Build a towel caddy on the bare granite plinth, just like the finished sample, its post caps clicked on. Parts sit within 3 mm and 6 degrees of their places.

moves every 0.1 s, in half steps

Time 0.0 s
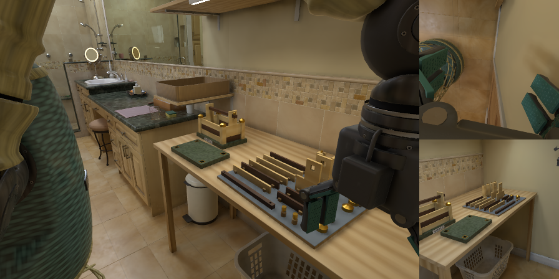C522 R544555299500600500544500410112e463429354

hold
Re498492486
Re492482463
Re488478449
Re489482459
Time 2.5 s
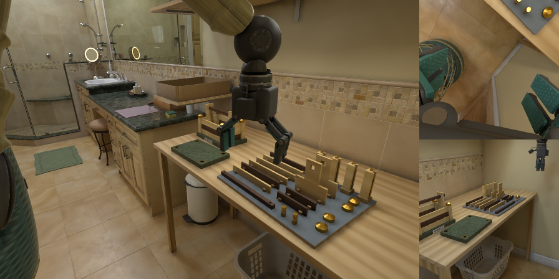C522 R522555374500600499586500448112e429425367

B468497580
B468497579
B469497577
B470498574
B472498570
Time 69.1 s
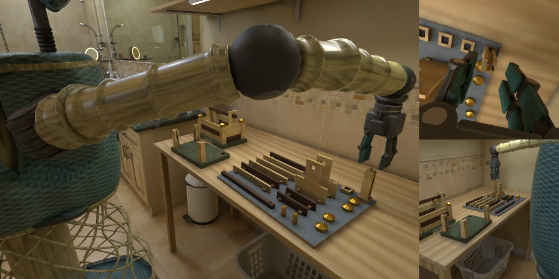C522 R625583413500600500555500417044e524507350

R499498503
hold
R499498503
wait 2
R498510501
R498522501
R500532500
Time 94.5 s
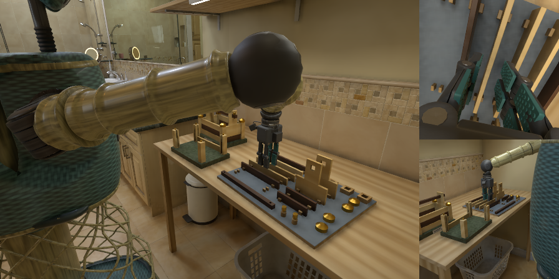C522 R556605457500600500584500555030e524510347

R501510502
R499522503
R498530501
R500532500
R500528500
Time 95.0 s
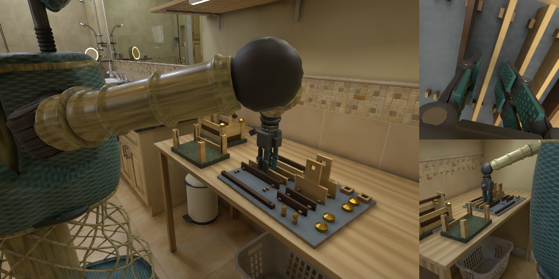C522 R556610457500600500583500555030e525512348

R499520503
Re503510501
R500502500
hold
hold
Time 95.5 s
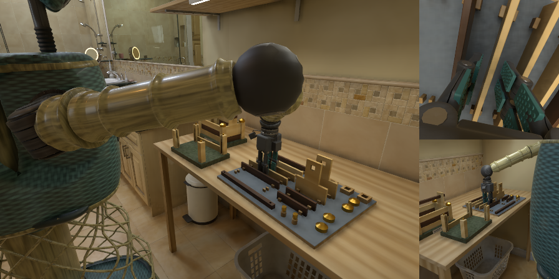C522 R556614457500600500584500555030e525514348

R498498501500500500470
hold
R500500500
hold
R501498502
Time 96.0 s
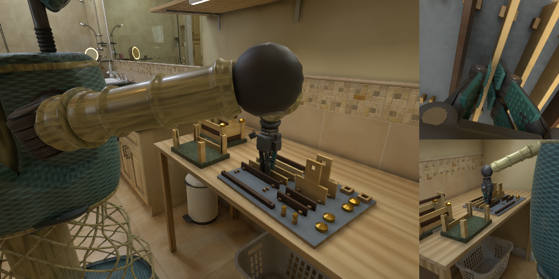C522 R556614457500600500584500555007e525514348

R500486500
R498468501
R497448503e492476494
R491432505e490472495
R478420511e489464497
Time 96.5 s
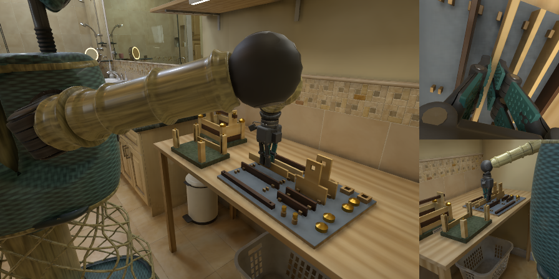C522 R556605458500600500584500555007e523509347

R463414521e488458502
R447418532498498501500e490456514
R433430539e492458521
R424444544500498500500e494462527
R418454545500496500500e495464531
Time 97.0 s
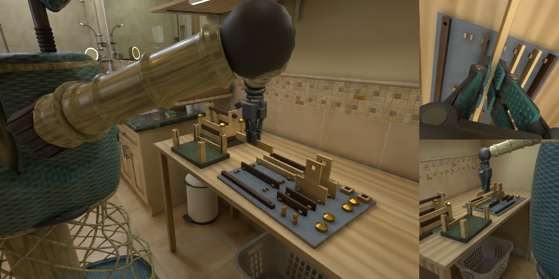C522 R540583466501600499583500556007e521497351

R413464549e498468539
R414472551501498502500e500474544
R410480552501496502500e500474551
R411484550e498474553
R409490550501498502500e500476557
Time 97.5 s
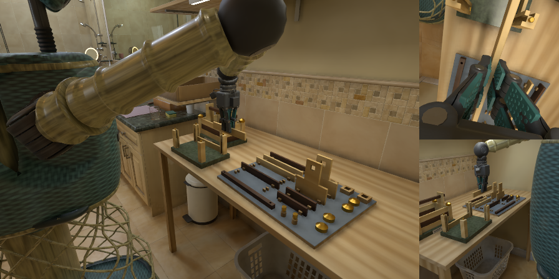C522 R519577479501600499581500558007e520489363

R410496552501496502500e499480563
R410500554e499480568
R410504552500498500500e498482572
R409506550501496502500e496484573
R409510550501496502500e494488578
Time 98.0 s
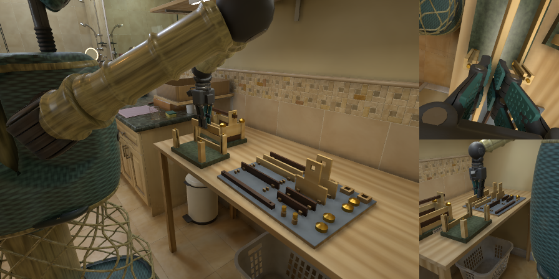C522 R492576494501600499579500561007e520483382

R417516548e494492578
R428518542500498500500e494496571
R443522531
R459524522
R478524511
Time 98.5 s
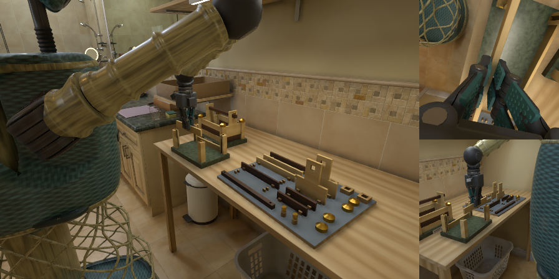C522 R474582504501600499578500562007e518482400

R493522504
R498514501
hold
R500500500
hold
hold
